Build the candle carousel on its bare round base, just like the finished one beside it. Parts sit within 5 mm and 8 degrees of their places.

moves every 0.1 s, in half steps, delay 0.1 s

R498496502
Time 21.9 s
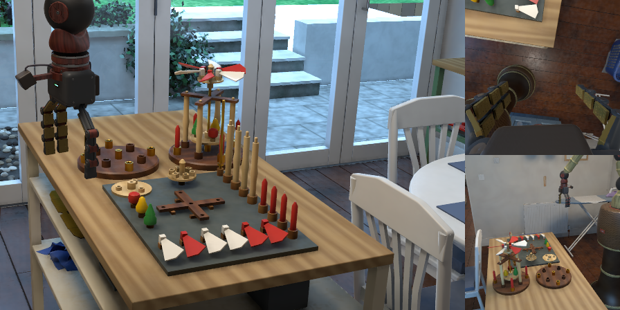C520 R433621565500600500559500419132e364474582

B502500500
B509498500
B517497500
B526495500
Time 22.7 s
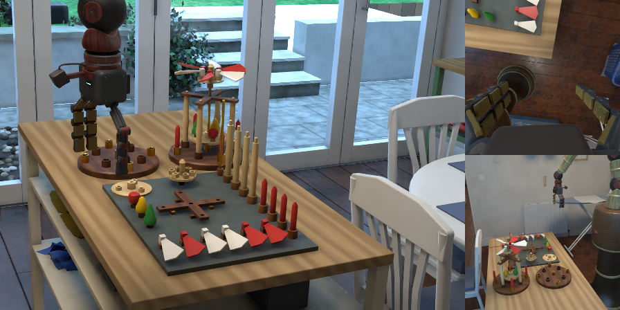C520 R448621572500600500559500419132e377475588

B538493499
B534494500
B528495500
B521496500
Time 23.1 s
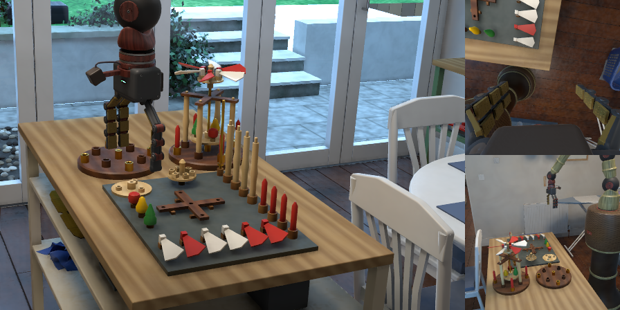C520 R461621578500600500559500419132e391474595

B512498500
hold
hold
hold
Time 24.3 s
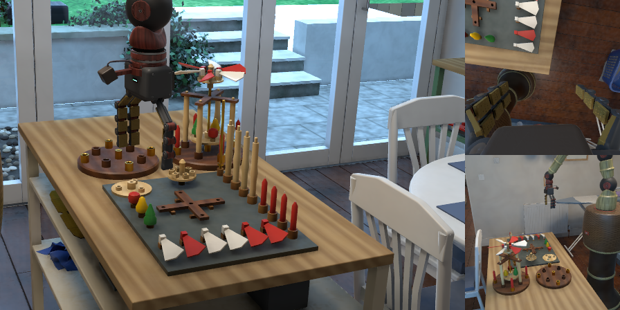C520 R465621580500600500559500419132e396474597

R516454571506486499500
R518460598510480500460
R526466620512476501460
R530474629514472501460
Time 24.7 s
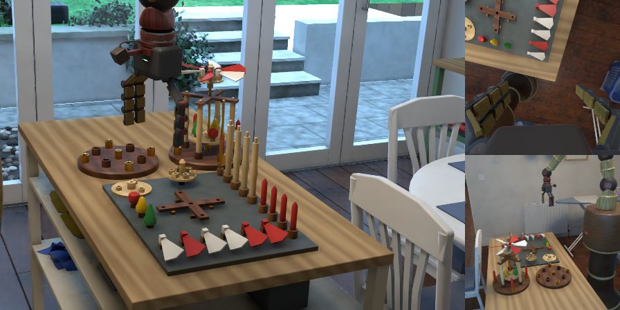C520 R468613596499600505568504426132e393472602

R531480635515472499500
R531484637517472497500
R531486637517472497460
R529490637517470497460
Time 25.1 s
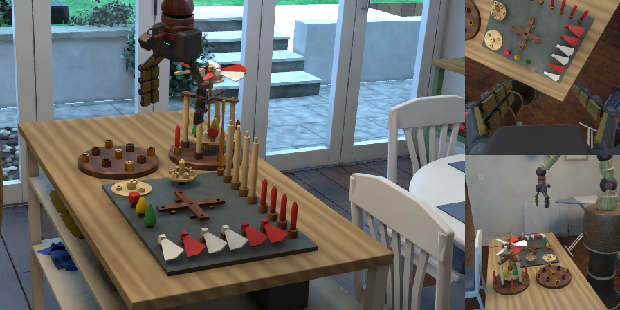C520 R475609623497599513581510441117e396472611

R531492637517470495460
R531494637517472495460
R531496637517472495460
R531498637518472493460
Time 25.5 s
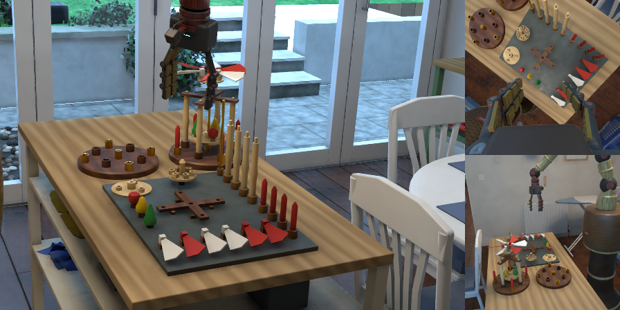C520 R481608651495597522591513460081e401475620

R531500637518472493460
R531502637518474492460
R531504637518474492466
R531506637518474492500
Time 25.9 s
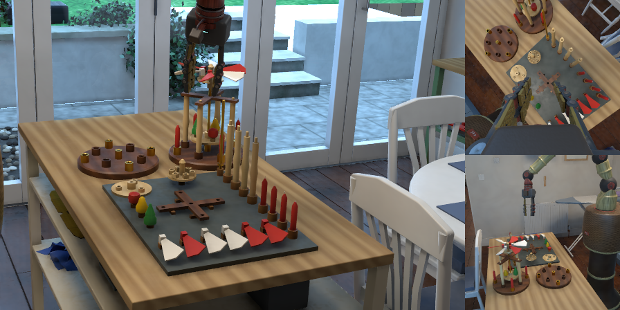C520 R487609679494595532597513480044e408482630

R532510638517474489500
R531514635517474489500
R531518635519474490500
R530522631519474488500
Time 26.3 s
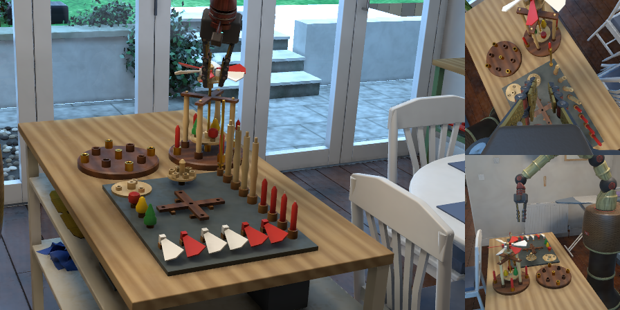C520 R493611707492591540600509500024e415491642

R528530620517478487500
R524536601515482489500
R517540567510488492500
R509540537507494495500
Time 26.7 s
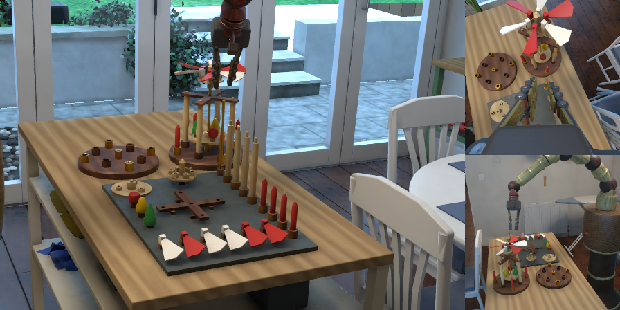C520 R498618730491588547599501516024e422504653

R504524511
R500508498502500498500
R499496496
hold
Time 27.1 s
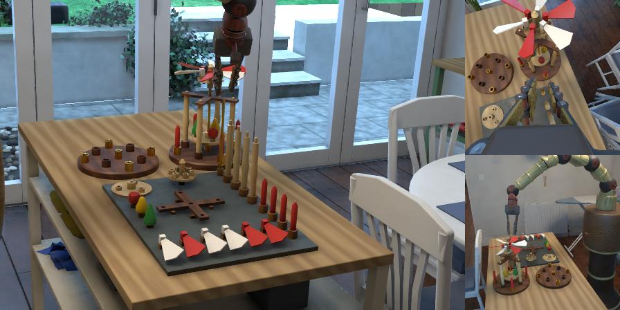C520 R499623733492587549598500517024e424509655

hold
hold
hold
R499494496
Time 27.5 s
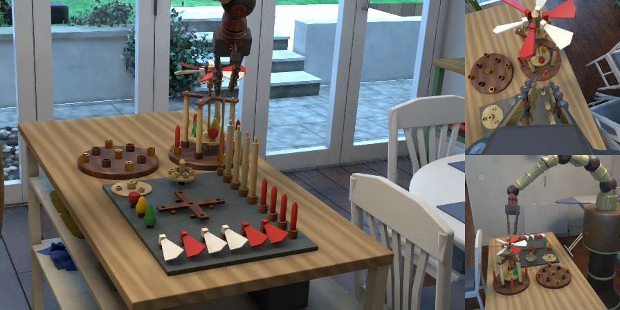C520 R499623734492587549599500517024e424510655

hold
hold
hold
hold
R496514499
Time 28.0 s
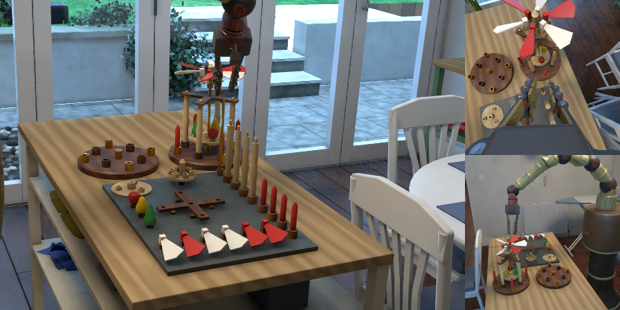C520 R499623733492587549599500517024e424509655

R496532499502500500500
R496552499
R498554498
R498550498
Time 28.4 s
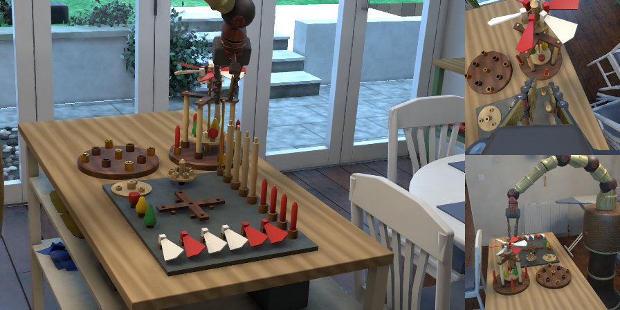C520 R499630733491586550598500517024e426513656

R496538497500500500483
R498520498
R498506498
hold
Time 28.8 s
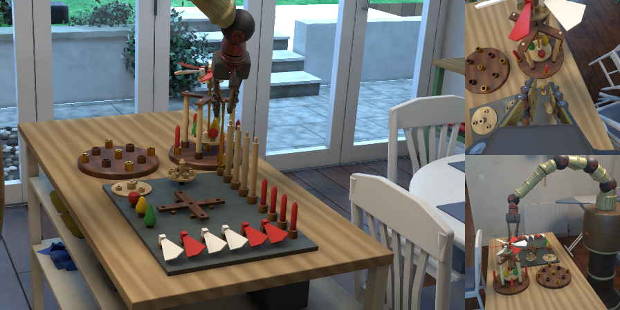C520 R499638733491586550598500517024e428518657

hold
hold
hold
R498496498500500500497
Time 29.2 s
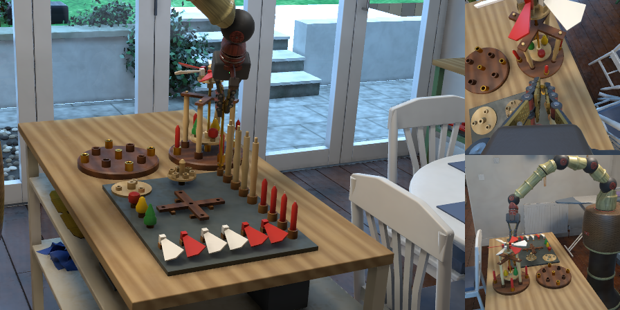C520 R499638733491586550598500517008e428518657

R496494497
R496476497
R496454499
R487434501500498498500
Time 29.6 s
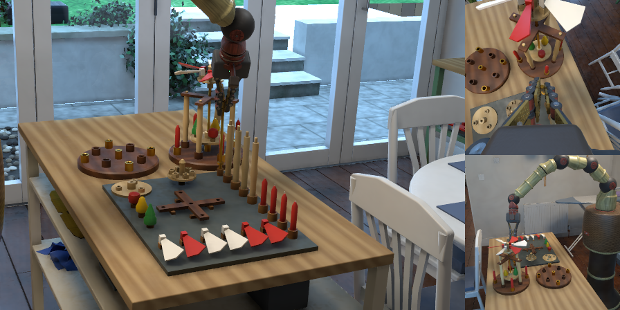C520 R499636733491586550599500517007e427518657

R471430504500494500500
R440436514498486500500
R413446523498482500500
R394460529498478500500
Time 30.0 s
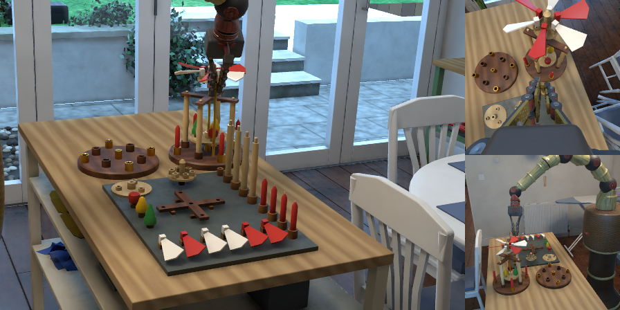C520 R491623735489587549597500523007e422508656

R388472530498476500500
R386482529498474500500
R386488529500474502500
R386492527500476502500
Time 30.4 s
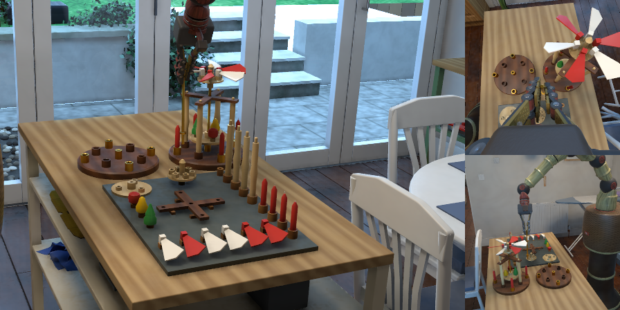C520 R468619741482588545592499538007e411498659

R386496527500476502500
R386502527500476502500
R386506527502476502500
R391516524502476502500
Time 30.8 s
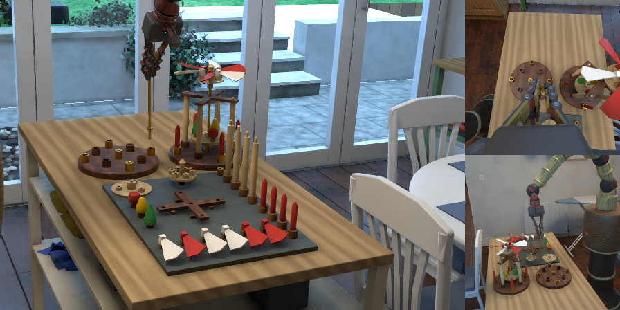C520 R445619747475588541585500553007e402493662

R403522523502478502500
R431530516502484502500
R460532508502490502500
R484522499
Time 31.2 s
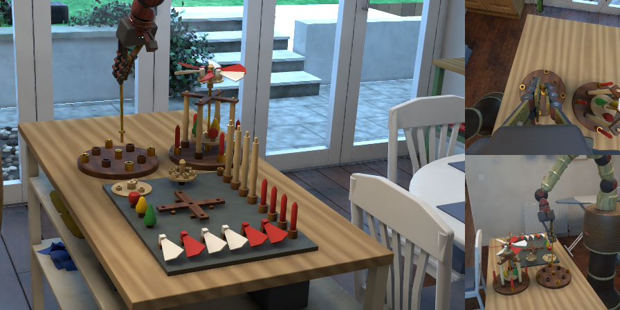C520 R428625751469587538577500564007e396493667

hold
hold
hold
R496496497
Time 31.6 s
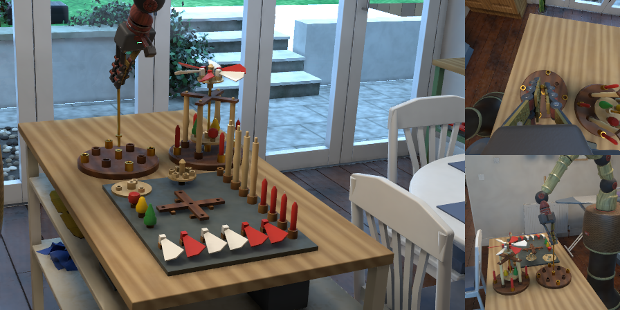C520 R427627751468587538576500565007e396495668

hold
hold
R500502500
R498508502
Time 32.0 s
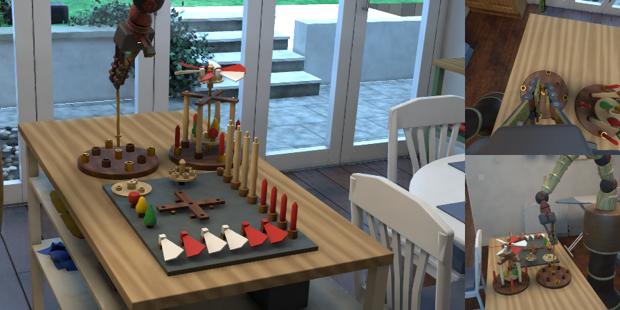C520 R426627752468587538576500565007e396495668

R498512502
R498510500
R501508496
R499510496
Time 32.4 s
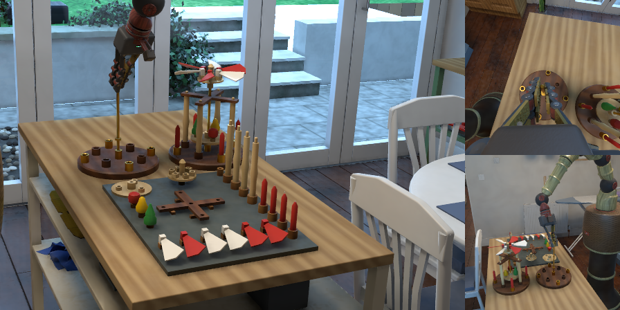C520 R426630752468587538576500565007e396497670

R499520496
R497528495
R497538495
R495542495500500500504
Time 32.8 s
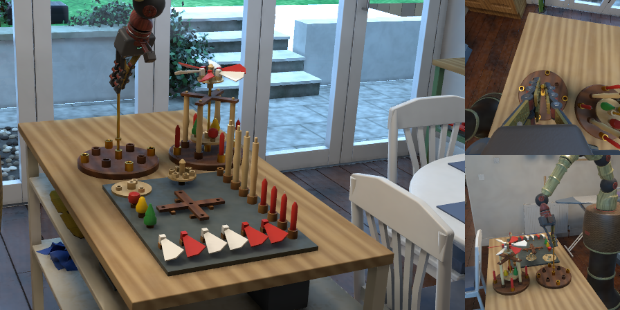C520 R426631752468586538576500565008e397498670

R495532495
hold
hold
hold
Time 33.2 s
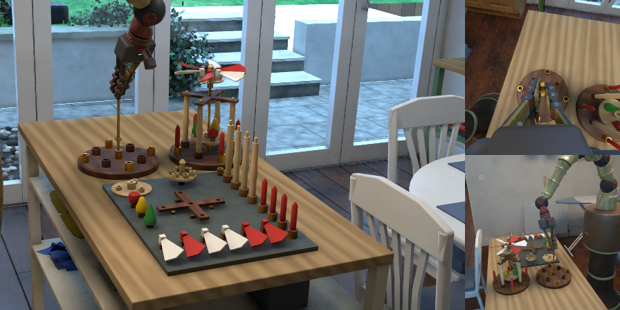C520 R427635753467586539576500565008e398501671

hold
R495508493498500500500
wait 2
R497486495
R497462495
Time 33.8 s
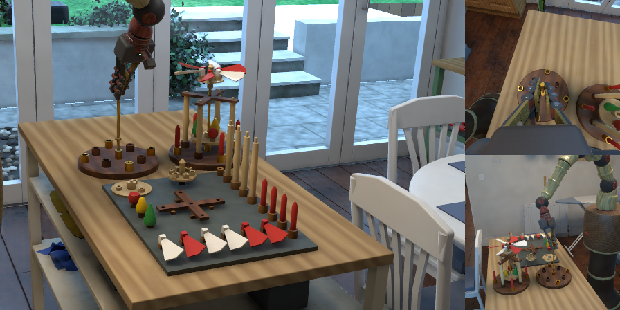C520 R426635752468586539576499565007e398500671

R499446496502500498500
R498454491
R500492492
R501522496502498500500
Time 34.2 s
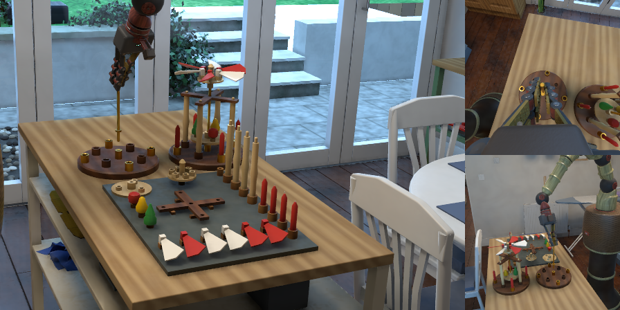C520 R426628752468586539576499565007e396495668

R500530498
hold
hold
hold
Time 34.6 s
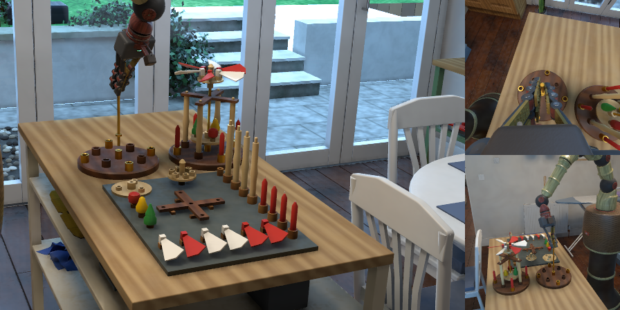C520 R427632752468586539576498565007e397498669

hold
hold
R501504496
R501510494
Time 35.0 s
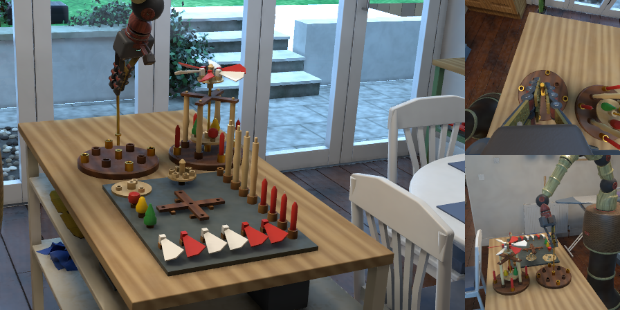C520 R426632752468586540576498565007e397498669

R499512494
R501508496
R499510496
R499512496
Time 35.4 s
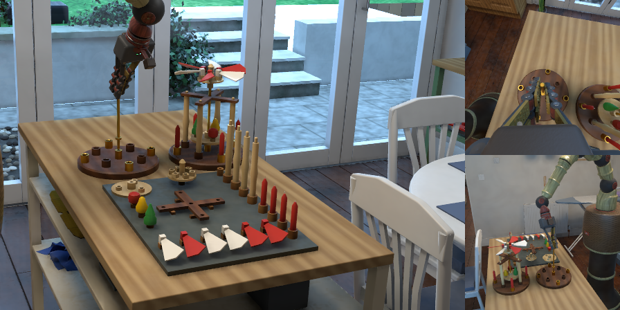C520 R426634751468586539576498565007e398499670

R498514498
R500516498
R500520498
R499520496
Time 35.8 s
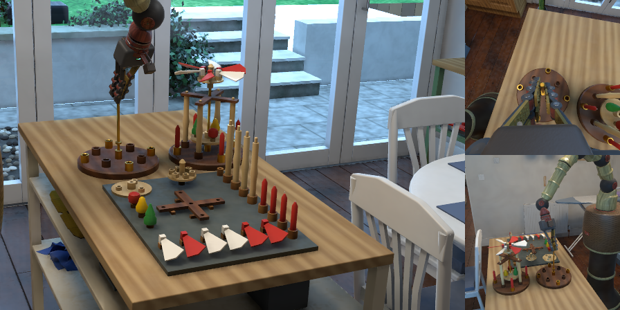C520 R426638751468586539576498565007e399502671

R499510496
R499500496
hold
hold
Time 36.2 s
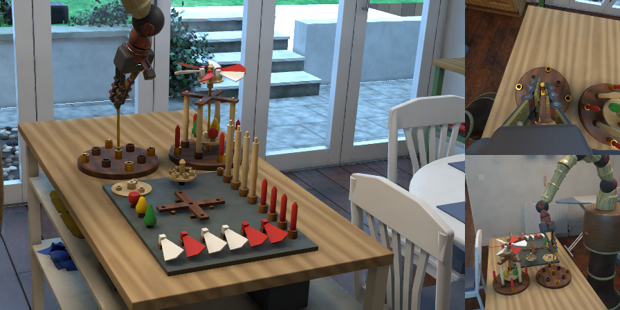C520 R426641751468586540576498565007e400504672

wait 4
R499496496500500500517
R499498496
hold
hold
hold
R501494496
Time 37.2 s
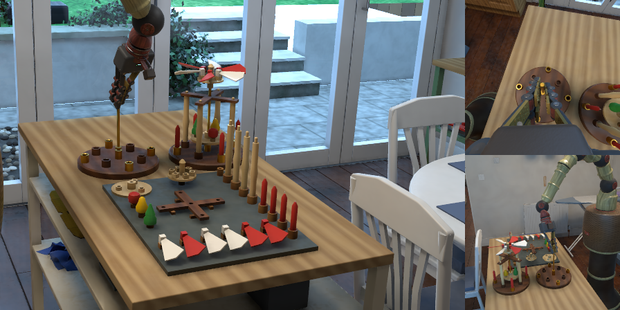C520 R426641751468586539576498565009e400504672

R511478486
R521460470
R530452453
R534458438498498498505
